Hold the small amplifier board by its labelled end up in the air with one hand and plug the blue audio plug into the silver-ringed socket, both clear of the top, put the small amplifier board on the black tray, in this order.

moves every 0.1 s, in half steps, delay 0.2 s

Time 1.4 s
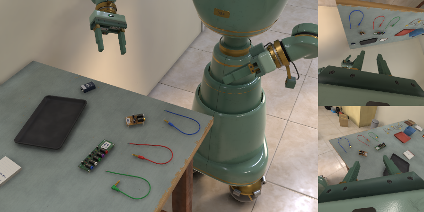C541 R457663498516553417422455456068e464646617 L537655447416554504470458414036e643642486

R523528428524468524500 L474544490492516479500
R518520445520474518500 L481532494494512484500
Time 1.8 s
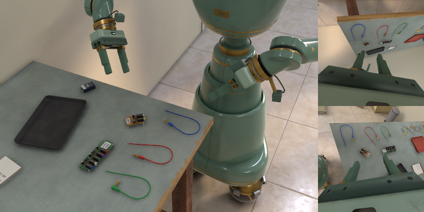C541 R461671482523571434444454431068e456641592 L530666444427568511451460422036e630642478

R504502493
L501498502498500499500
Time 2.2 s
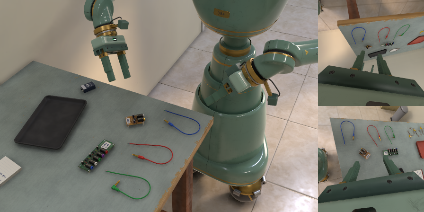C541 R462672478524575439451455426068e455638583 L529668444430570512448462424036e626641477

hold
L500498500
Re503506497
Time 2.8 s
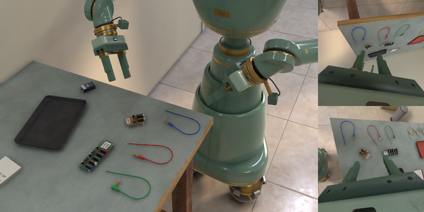C541 R462672478524575439451455426068e455638583 L529668444430571512448461424036e626641477

Re488518499 Le503518488
Re487518496 L500496500e504518487
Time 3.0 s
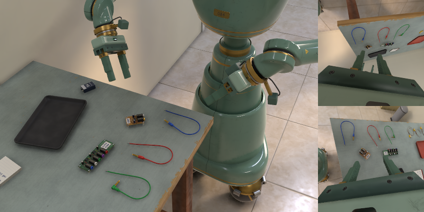C541 R462672478524575438451455426068e455639583 L529668444430571512448461424036e626642476

R499496502e485520496 Le504520485
Re485522496 Le503522482
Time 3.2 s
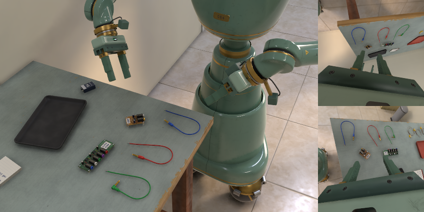C541 R462672478524575439451455426068e454641583 L529668444430571512448461424036e627644475

Re483524493 Le503524482
Re481526493 L501498502e504526480
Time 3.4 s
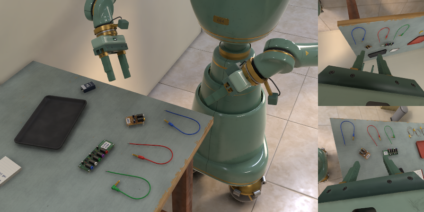C541 R462672478524575439451455426068e452643582 L529668444430571512448461424036e627646474

Re482528491 Le502526478
R500498500e482528491 Le502526478
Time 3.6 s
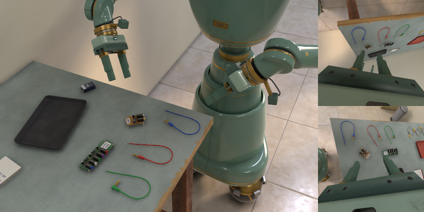C541 R462672478524575438451455426068e451646582 L529668444430571512448461424036e627648472

Re482526491 Le500524477
R499498502e480526490 Le500522477
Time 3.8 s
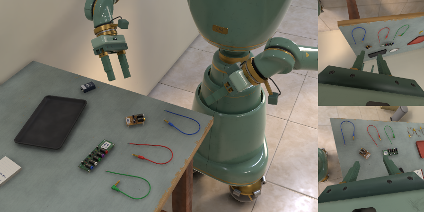C541 R462672478524575438451455426068e449649581 L529668444430571512448461424036e628651470

R499498502e481526488 Le501522475
Re481528486 Le499524475
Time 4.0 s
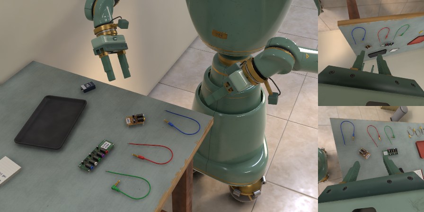C541 R462672478524575438451455426068e447652580 L529668444430571512448461424036e628654467

Re481528486 Le498524477
R500500500e481526486 Le498524477
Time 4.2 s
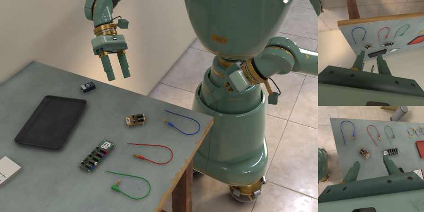C541 R462672478524575439451455426068e445655579 L529668444430571512448461424036e628656465

R499500502e482526484 Le498522477
Re482526484 L499500502e496522476
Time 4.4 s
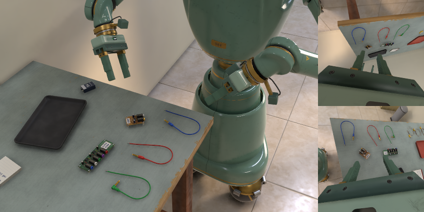C541 R462672478524575438451455426068e443658578 L529668444430571512448461424036e628659462

Re484524485 Le496520478
R500500500e485518485 L502500501e497516482
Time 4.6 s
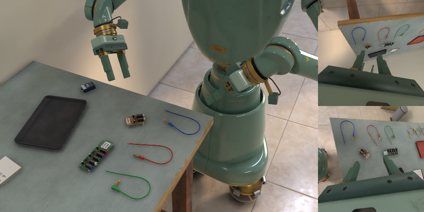C541 R462672478524575439451455426068e441661576 L529668444430571512448461424036e628661460

Re489514488 L502500501e498512485
Re492512491 Le497510489
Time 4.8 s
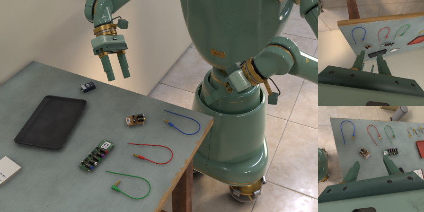C541 R462672478524575439451455426068e439663575 L529668444430571512448461424036e627663457

L499502502
R500502500e497506495 Le499506496
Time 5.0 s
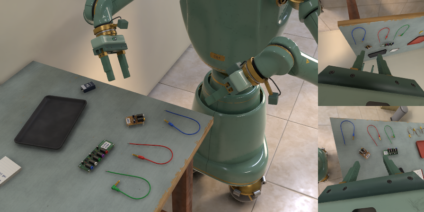C541 R462672478524575439451455426068e438665574 L529668444430571512448461424036e627665456

Re497504495
hold
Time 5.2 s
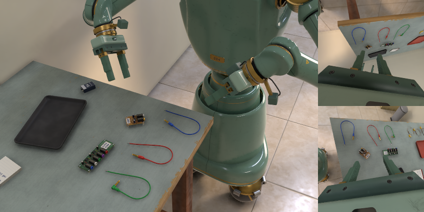C541 R462672478524575439451455426068e437666573 L529668444430571512448461424036e627665455

hold
R501500502
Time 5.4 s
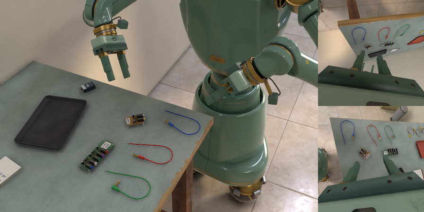C541 R462672478524575439451455426068e437666573 L529668444430570512448461424036e627666454

R501500502
R500500500502500501500
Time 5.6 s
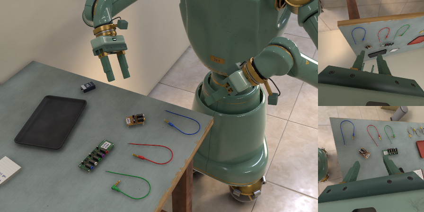C541 R462672478524575439451455426068e437666573 L529668444430570512448461424036e627666454

R503504497507496504500
R507512490512490510500
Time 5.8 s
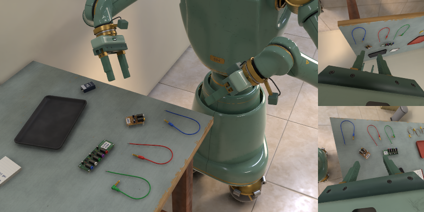C541 R462672478524575438451455426068e437666573 L529668444430570512448461424036e627666454

R511524482520482518500
R515534475526474524500
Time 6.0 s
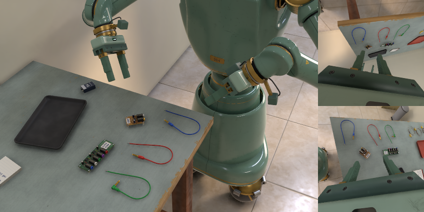C541 R462672477524577440452456424068e436665572 L529668444430570512448461424036e627666454

R517542471532468526500
R516546473533466528500
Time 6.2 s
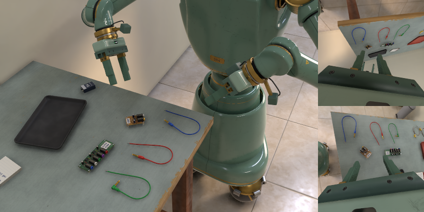C541 R463675476523582447459459419068e436662567 L529668444430571512448461424036e627666454

R513546477532466528500
R510548478532466528500
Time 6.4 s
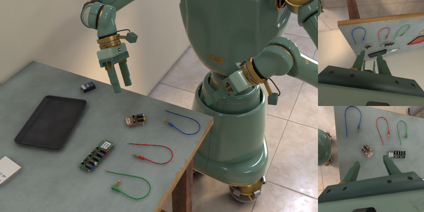C541 R464679472520589459472465410068e437657559 L529668444430571512448461424036e627666454

R509548477532466526500e541466424
R508548479530466525500
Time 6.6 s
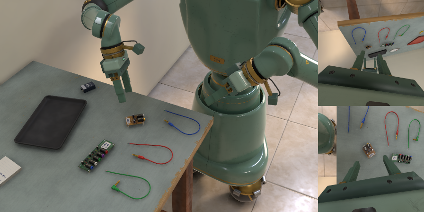C541 R466685470515595473487475404068e439652551 L529668444430571512448461424036e627666454

R507538483524474519500
R503526488517482513500
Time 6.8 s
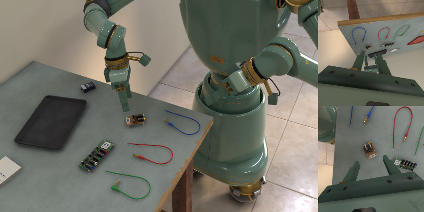C541 R466690467509599486501486401068e443648543 L529668444430571512448461424036e627666454

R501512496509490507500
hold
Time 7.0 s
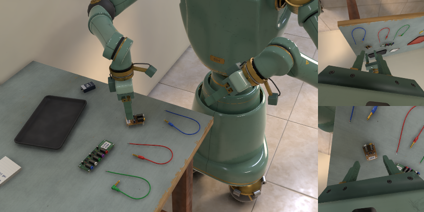C541 R467694465503600496512496401068e448646536 L529668444430571512448461424036e627666454

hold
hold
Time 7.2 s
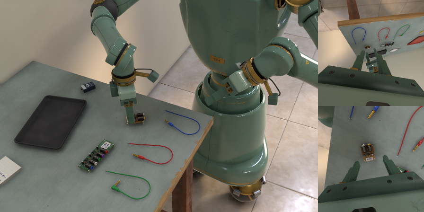C541 R467696465500600501516501401068e450645534 L529668444430571512448461424036e627666454

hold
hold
